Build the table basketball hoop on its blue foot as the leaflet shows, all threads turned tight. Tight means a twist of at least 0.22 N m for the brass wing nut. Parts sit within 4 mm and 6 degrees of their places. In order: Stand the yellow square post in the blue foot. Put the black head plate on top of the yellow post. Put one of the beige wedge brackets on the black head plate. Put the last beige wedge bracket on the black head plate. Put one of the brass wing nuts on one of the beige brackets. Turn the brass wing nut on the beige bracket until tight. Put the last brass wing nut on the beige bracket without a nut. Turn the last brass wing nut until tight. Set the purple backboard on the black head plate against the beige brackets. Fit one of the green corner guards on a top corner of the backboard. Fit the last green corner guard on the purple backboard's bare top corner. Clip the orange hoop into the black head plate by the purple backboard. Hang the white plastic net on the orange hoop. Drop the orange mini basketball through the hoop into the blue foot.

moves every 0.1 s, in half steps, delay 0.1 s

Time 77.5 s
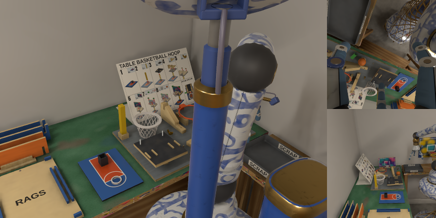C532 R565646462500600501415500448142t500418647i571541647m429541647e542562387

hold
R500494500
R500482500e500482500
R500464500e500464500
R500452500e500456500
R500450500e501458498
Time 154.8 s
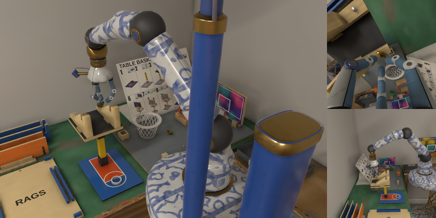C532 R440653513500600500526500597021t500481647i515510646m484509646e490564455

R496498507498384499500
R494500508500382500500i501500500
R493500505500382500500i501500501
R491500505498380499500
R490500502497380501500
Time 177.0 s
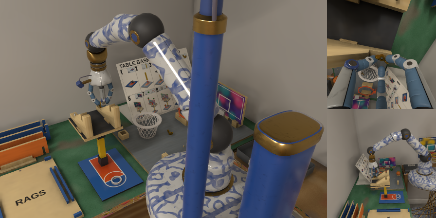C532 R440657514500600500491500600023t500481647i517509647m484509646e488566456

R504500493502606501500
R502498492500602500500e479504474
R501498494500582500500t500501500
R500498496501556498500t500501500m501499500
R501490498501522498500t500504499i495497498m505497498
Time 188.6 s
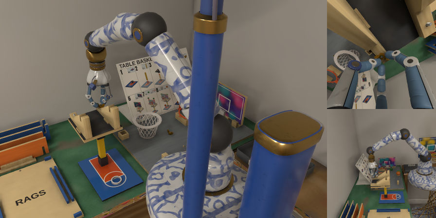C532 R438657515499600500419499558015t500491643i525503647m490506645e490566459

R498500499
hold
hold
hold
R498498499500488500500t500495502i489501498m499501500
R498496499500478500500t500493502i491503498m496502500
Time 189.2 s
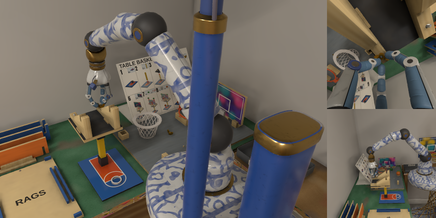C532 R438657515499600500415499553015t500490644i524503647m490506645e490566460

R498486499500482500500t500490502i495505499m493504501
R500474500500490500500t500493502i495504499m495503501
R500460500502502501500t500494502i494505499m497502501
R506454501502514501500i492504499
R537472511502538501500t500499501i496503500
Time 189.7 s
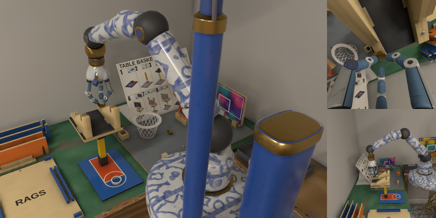C532 R438650515498600501411498545023t500481646i519508646m484509646e493564459

R573498523501562503500i499501500
R600524527501572503500t500501500
R613540525500572504500
R617548520500572504500
R619550517501570503500
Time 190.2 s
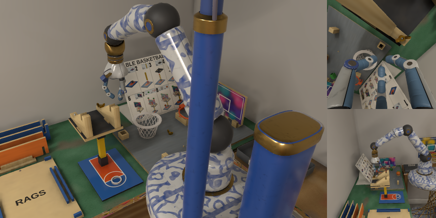C532 R460655521496600502451496587022t500481647i516509646m484509646e502558457

R616550517501564503500
R614550523500560504500
R613552525500558504500
R614554523500558504500
R607560519498560504500
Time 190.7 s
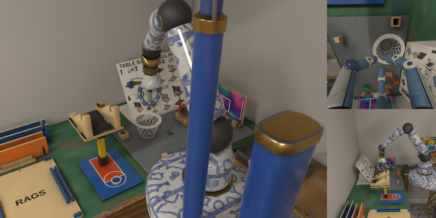C532 R491669527494600505508495600022t500481647i517509646m484509646e509557462

R598572519497562505500
R574590517499564506500e499538560
R550600511499562506500
R527588504500548504500
R511568501501534503500
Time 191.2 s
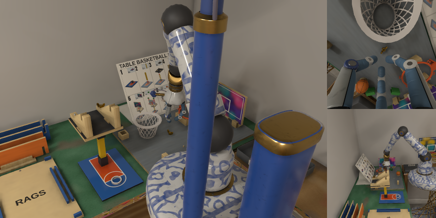C532 R512691532492599507561500580022t500481647i517509646m484509646e510567477

R501536498501518503500
hold
R498500499
hold
hold
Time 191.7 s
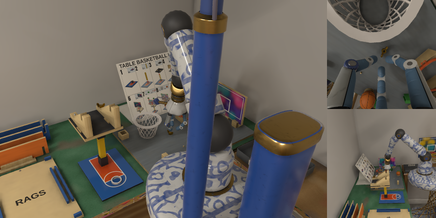C532 R512698532491599508569501572022t500481647i517509646m484509646e510570480

hold
R500510504
R498522508501500498500
R498530508
R496530504
R496526503
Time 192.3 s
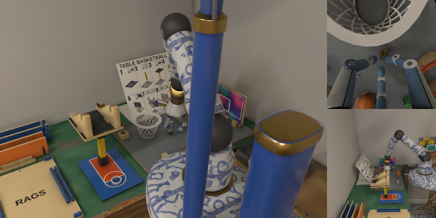C532 R512703533492599508569500572022t500481647i517509646m484509646e509574484

R499520502
R500510500
R500502500
hold
Rt500503499i498499500m501499500
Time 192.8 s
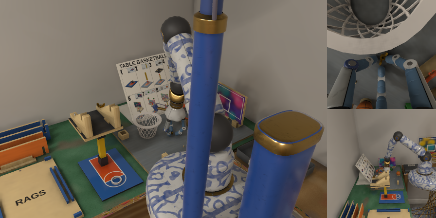C532 R512706533492599508569500572022t500481647i517509646m484509646e510576485

Rt500506499i496498500m503498500
Rt500505500
Rt500504500i496498500m504498500
Rt500504500i496498500m504498500
R500500500t500505500i496498500
Rt500499500i500499500m504498500
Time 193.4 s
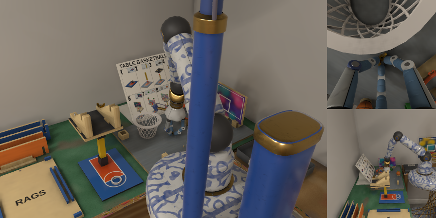C532 R512706533492599508569500572010t500488647i512507647m488507646e510576485

Ri501500500
Rm504498500
Rm504497500
Rm504497500
Ri498499499m501499499
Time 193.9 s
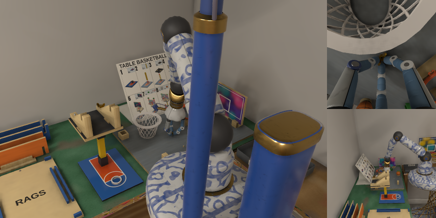C532 R512706533492599508569500572009t500486647i512507647m493504647e510576485

Rt500505498i493496497m505497497
Rt500509496i489493494m509495494
Rt500512494i488492492m511493492
Ri489492493
R500498500m508493494
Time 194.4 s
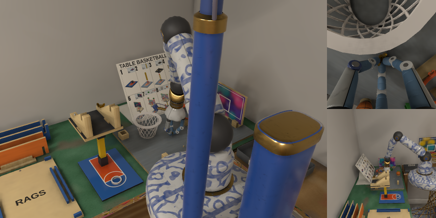C532 R512706533492599508569500572003t500488646i509506646m497503645e510576485

R500488500i489491493
R501478498
R501472498
R501474498
R503484499m507492495
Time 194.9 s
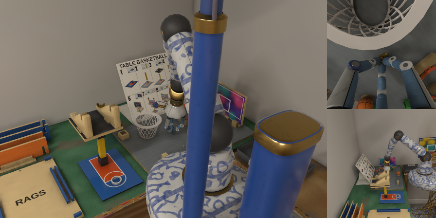C532 R512702533492599508569500572003t500488646i509506646m497503645e509572482

hold
hold
hold
R500472500500506500500
R500442500499514497500i490490492m506491494
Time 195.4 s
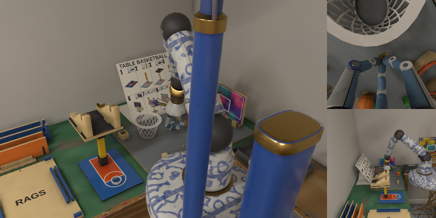C532 R512700533492599508570500572002t500488646i509506646m497503645e509571480

R500412500499522497500
R497396501497528496500
R496384500497532496500
R489382499498534495500
R467390499498536495500
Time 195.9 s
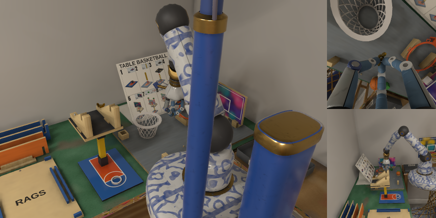C532 R511674533496600509584499554002t500488646i509506646m497503645e506559463

R441406498498540495500
R413432495499538493500i491490493m505492495
R393456491501536494500e442514464
R382474491500534496500
R381480488502532496500
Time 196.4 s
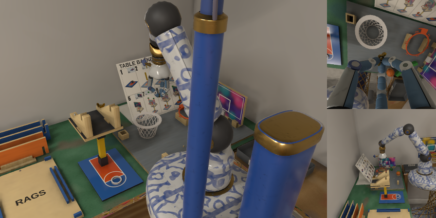C532 R491655531503600508597495522002t500488646i509506646m496503645e494560452

R385482485502532496500
R384482478502532496500
R385484470504532497500
R389484463504532497500
R392482456504532497500t500511495i492490494m504491496
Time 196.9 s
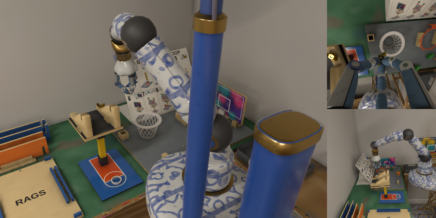C532 R460650525509599508599491492002t500488646i509506646m496503645e480568445

R396482449504532497500
R400482441504532497500
R402482436504532497500
R403484434504532496500
R406490433504534496500
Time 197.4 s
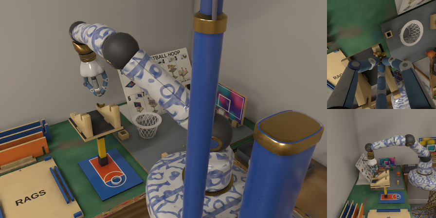C532 R432645509515598508592489463003t500487646i509505646m496502645e469578439

R414510435506536496500
R426530443506536496500
R451546464505530498500e466558492
R478550487504522500500e470554485
R496532496502512501500e480534486
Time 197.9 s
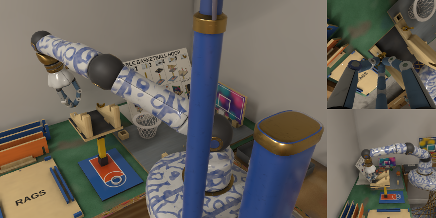C532 R414651496522597508576488437003t500487646i509505646m496502645e460593436

Rt500512494i493490494m503491496
R502500501
hold
hold
hold
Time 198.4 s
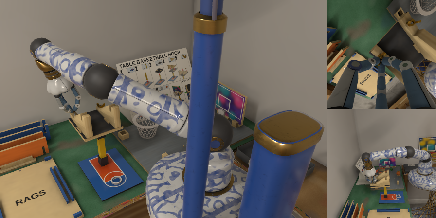C532 R413654495522597507574488434003t500487646i509505646m496502645e459594435

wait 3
R500500500499500497500
R502502501500500496500
R502506501499500493500e494518508
R502506501e490522506
R502506501500500496500
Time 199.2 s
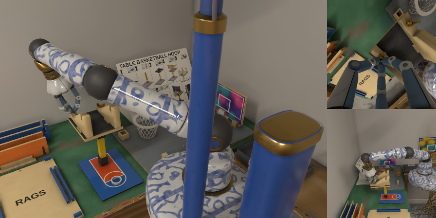C532 R414655495525597507574485434003t500487646i509505646m496502645e458597436

R502506501
R500506500
R500506500
R500504500
R500506500
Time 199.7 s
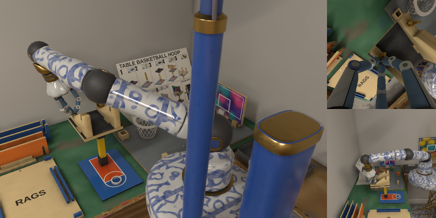C532 R414656495527596507574484434003t500487646i509505646m496502645e457599436

hold
R500502500
hold
hold
R504500502495506515500
R505500503492510530500
